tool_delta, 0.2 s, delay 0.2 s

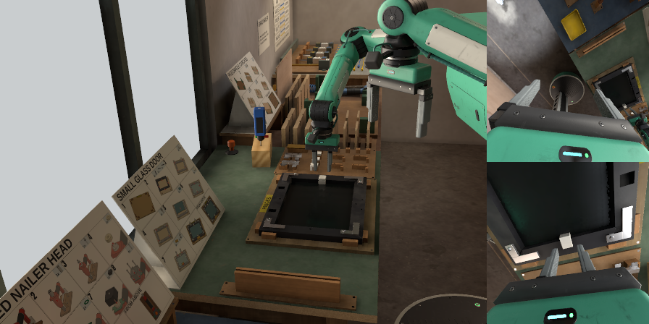R 233 759 1625, 1 100 1, -95 0 32, 38. L 281 355 949, 1 100 0, -56 0 83, 110. Base. Camera 821, -2 41 91, 100 6 0

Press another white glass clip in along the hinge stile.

R442515474500500546500 L500500500500500500500
